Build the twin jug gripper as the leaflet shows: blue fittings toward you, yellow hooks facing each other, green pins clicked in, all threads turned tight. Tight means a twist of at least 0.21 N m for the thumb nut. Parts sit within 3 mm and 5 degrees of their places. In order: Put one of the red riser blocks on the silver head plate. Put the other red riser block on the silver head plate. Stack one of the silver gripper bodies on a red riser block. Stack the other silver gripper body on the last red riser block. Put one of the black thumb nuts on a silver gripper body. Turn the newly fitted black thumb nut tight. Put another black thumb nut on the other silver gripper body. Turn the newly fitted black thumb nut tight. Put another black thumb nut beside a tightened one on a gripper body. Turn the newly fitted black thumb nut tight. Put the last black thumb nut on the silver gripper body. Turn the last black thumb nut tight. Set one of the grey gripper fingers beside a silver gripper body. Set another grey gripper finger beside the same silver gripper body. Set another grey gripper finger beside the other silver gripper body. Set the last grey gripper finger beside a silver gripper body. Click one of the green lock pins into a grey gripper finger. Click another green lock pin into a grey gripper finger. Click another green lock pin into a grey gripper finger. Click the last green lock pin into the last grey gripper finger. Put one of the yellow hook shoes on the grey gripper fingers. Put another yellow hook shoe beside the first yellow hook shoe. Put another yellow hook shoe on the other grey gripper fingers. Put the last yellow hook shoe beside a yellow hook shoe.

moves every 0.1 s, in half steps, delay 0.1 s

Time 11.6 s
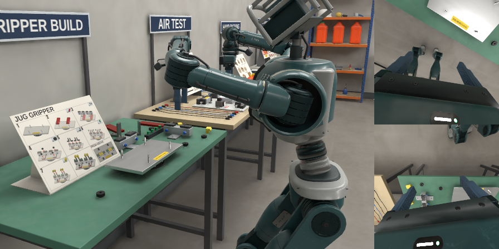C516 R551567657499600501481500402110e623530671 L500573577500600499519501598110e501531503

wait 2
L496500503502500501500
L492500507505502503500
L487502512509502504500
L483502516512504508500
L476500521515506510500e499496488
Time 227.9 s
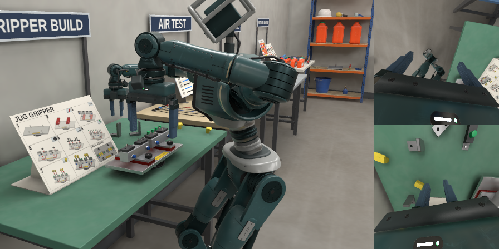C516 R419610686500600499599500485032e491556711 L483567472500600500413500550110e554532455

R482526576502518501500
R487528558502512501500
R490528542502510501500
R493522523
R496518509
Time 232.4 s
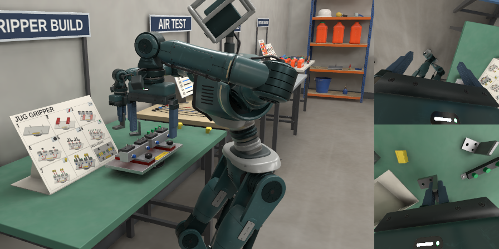C516 R427615679500600500560500580010e494555712 L483567472500600500413500550110e554531455

R520482443500428500500
R521484445500428500500
R521484445498428499500
R519484445498428499500
R519486445500428500500
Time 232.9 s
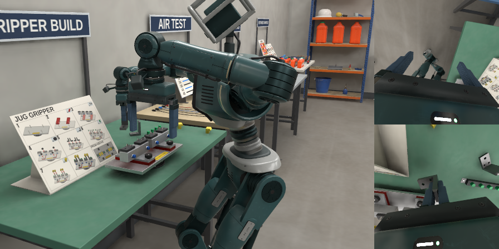C516 R432610664500600500497500600010e491556711 L483567472500600500413500550110e554532455

R519486445499428502500e477504488
R520486447497428501500e479498489
R520486447498428499500
R521488445500428500500
R519488445500428500500
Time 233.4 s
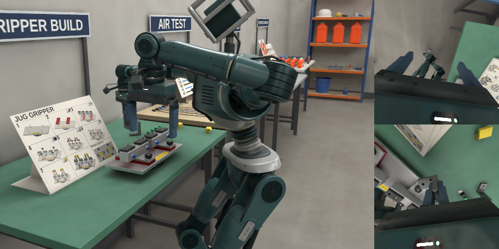C516 R437606649500600500435500576010e485557708 L483567472500600500413500550110e554532455

R519488445500428500500
R519488445498428499500
R519490445498428499500
R521490445500428500500
R519490445499428502500
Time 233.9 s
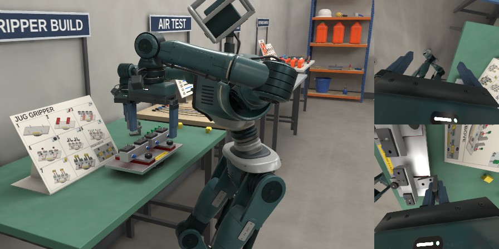C516 R442603634500600500402500519010e475560701 L483567472500600500413500550110e554532455

R518490446498428499500
R518492446498428499500
R518494446500430500500
R520494447500430500500e463498457
R520494447500432500500
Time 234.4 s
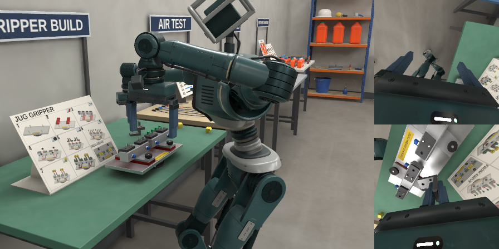C516 R447601620500600500411500454010e465563691 L483567472500600500413500550110e554532455

R515494452497438501500
R514498458498446499500e476488468
R512500468498456499500e482484473
R509500473500466500500e485492477
R506504483500478500500
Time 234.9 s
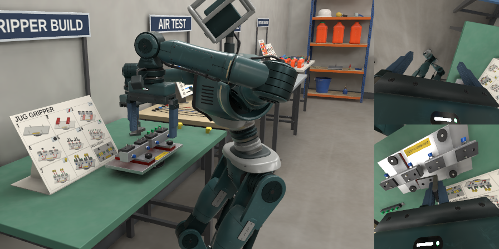C516 R451600608500600500445500417010e458561681 L483567472500600500413500550110e554531455

R503504490500486500500
hold
R501500498
hold
hold
R500500500
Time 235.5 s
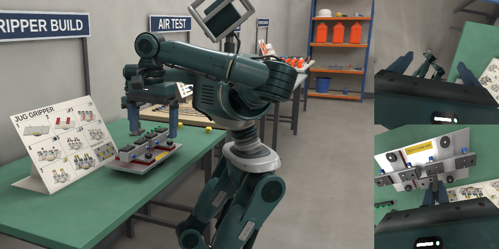C516 R452601605500600500458500409010e456561679 L483567472500600500413500550110e554531455

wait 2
R505500485
R513502470499500502500
R515506465501498503500
R513510469501498503500
R507512481
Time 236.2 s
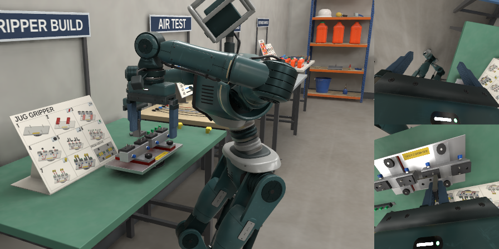C516 R454602599498600500459500409010e454562674 L483567472500600500413500550110e554531455

R503512495
R500512500
R500514500
R500514500
R500512500
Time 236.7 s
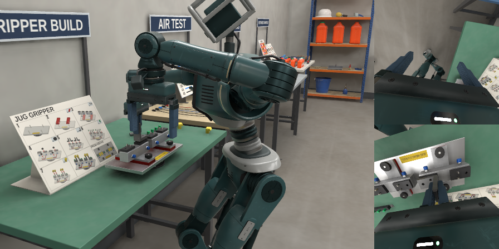C516 R455606597498600500459499409010e453564672 L483567472500600500413500550110e554531455

R500506500
hold
hold
R500504500498500499512
hold
hold
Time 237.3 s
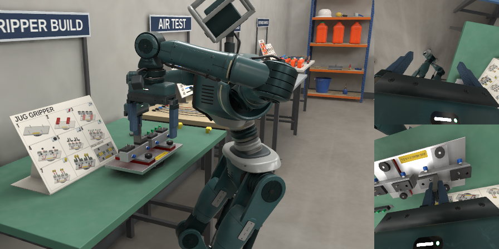C516 R455607597498600500459499409011e453565672 L483567472500600500413500550110e554531455

hold
hold
hold
R500484500
R500464500
R500436500e492446498
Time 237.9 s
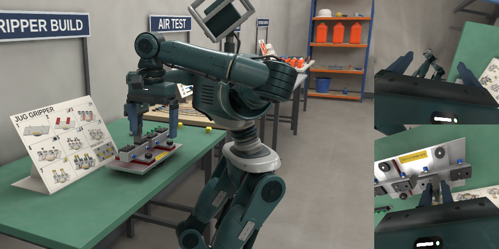C516 R455607597498600500459499409022e453565672 L483567472500600500413500550110e554531455

R499416502500500500530e492424498
R500402504500502500500e499410502
R502404514501504498500e506422510
R504432549501512498500e524454546
R504466587499522497500e546486581
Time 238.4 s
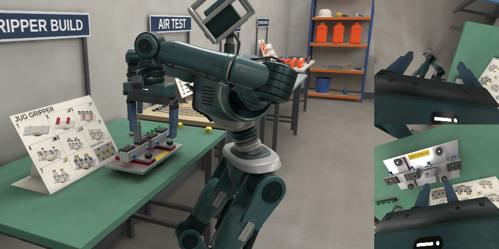C516 R455586598498600500458499409035e453546673 L483567472500600500413500550110e554532455

R498486606497528496500
R493494608497530496500
R486498605498532495500
R478500603498536495500
R470502597498536495500
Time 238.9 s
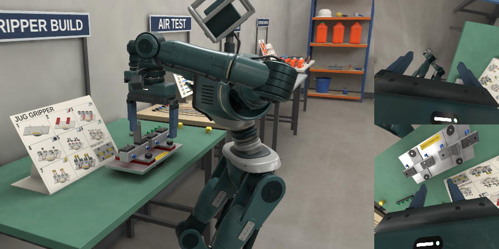C516 R454579625501600497436498423052e470547697 L483567472500600500413500550110e554531455

R461502590497536496500
R455504580497536496500
R450508573497538496500
R443510565496538498500
R437512558496536498500
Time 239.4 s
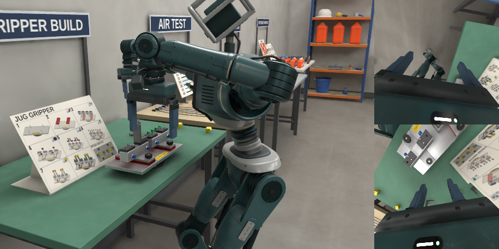C516 R445580646503600493416499446052e486550708 L483567472500600500413500550110e554531455

R430512550496536498500
R423514542496536498500
R417518532496538500500
R411520525496538500500
R404524517494536499500e458498472 Le500500500
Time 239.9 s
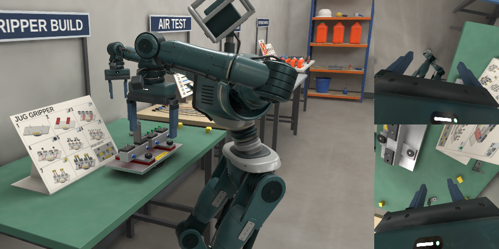C516 R425584662503599488402500481052e484551708 L483567472500600500413500550110e554531455

R399528510495536502500
R394530501495536502500
R394536492495534502500
R394540485496532503500
R396546479496530503500
